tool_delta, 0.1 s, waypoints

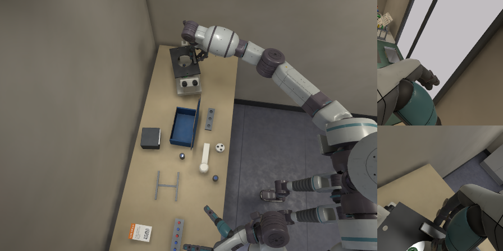R 19 1270 981, -34 94 -6, 92 35 18, 25, tips 21 36 153, 33 82 154, 8 82 154. L 18 940 -3, -77 47 44, 49 -1 87, 119, tips 21 14 152, 30 -130 154, 6 -130 154. Base. Camera 1518, -2 92 38, 100 2 0

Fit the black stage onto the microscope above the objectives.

R508514510502502507486t504535487i498481494m500485493 L500499499500500499500 B500500500
